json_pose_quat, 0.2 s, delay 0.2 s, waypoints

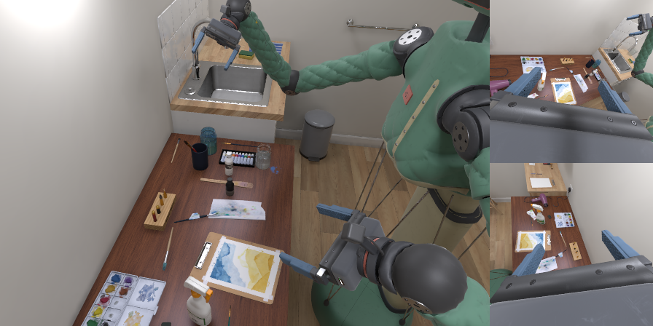R 800 -148 651, 41 71 -57, 90 -23 36, 110. L 558 548 638, 64 -64 -43, -61 -76 22, 110. Base. Camera 673 918 1130, 0 -75 -66, -100 -2 2
{"right": {"position": [0.800, -0.148, 0.651], "rotation": [0.135, -0.646, -0.605, -0.445], "gripper": 0.110}, "left": {"position": [0.558, 0.548, 0.638], "rotation": [0.263, 0.816, -0.221, 0.465], "gripper": 0.110}, "base": [0.000, 0.000, 0.000]}

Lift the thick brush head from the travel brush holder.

{"right": {"position": [0.799, -0.149, 0.652], "rotation": [0.135, -0.646, -0.604, -0.447]}, "left": {"position": [0.557, 0.547, 0.639], "rotation": [0.262, 0.815, -0.222, 0.466]}, "base": [0.042, 0.039, 0.019]}
